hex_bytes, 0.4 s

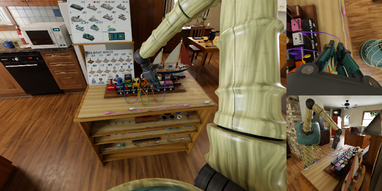R 93 463 671, 44 90 3, -27 16 -95, 11. Base. Head -29 39. Camera 619, 0 64 77, 100 0 0

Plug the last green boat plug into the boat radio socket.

43274C53073C4D49A6FF4800800800800800
